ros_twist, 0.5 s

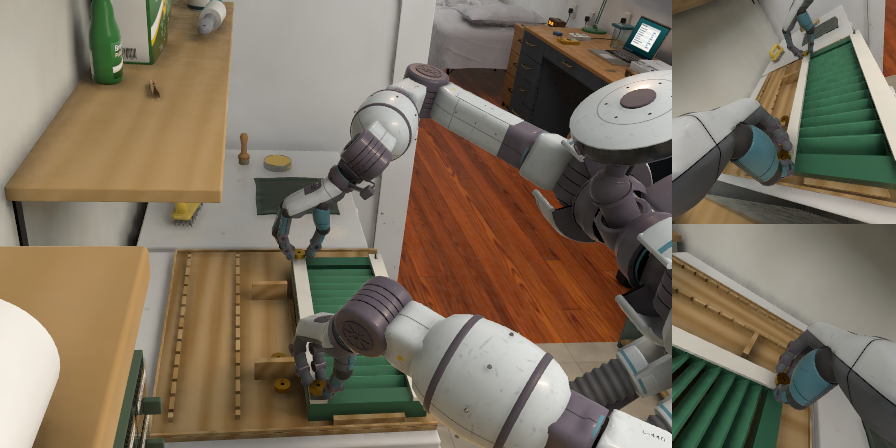R 742 -170 81, 5 1 -100, 100 -9 4, 20, tips 21 37 153, 34 78 155, 9 78 155. L 740 244 81, 2 -3 -100, -51 86 -4, 17, tips 23 -40 153, 33 -75 154, 9 -80 154. Base. Camera 873 1059 825, -14 -87 -48, -99 12 7

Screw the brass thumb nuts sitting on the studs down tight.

right_twist: {linear: {x: 0.000, y: 0.001, z: -0.003}, angular: {x: -0.01, y: 0.00, z: -1.09}}
right_gripper: {position: 0.005}
right_thumb: {thumb_x: 0.001, thumb_y: -0.001, thumb_z: 0.000}
right_index: {index_x: 0.000, index_y: 0.000, index_z: 0.000}
right_middle: {middle_x: 0.000, middle_y: -0.002, middle_z: -0.001}
left_twist: {linear: {x: 0.000, y: 0.002, z: -0.002}, angular: {x: -0.02, y: 0.00, z: -1.08}}
left_gripper: {position: 0.003}
left_thumb: {thumb_x: -0.003, thumb_y: 0.010, thumb_z: 0.003}
left_index: {index_x: 0.002, index_y: -0.007, index_z: 0.002}
left_middle: {middle_x: 0.000, middle_y: -0.005, middle_z: 0.002}
cmd_vel: {linear: {x: 0.000, y: 0.000}, angular: {z: 0.000}}
